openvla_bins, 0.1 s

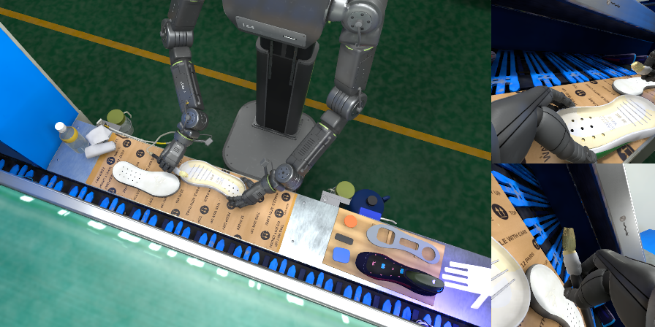R -262 19 1262, -46 49 74, -31 70 -65, 0, tips 13 35 103, 17 43 104, 3 37 104, -10 39 102, -23 42 91. L -33 90 1280, -64 -12 76, 51 -80 31, 70, tips 14 2 105, 18 -80 106, 4 -81 105, -10 -81 102, -23 -78 91. Base. Camera 1252, -2 -36 -93

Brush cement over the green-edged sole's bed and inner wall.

132 129 128 127 130 129 0 128 129 128 128 128 128 128 128 128 128 128 128 128 128 128 128 128 128 128 128 128 173 128 128 128 128 128 128 128 128 128 128 128 128 128 128 128 128 128 128
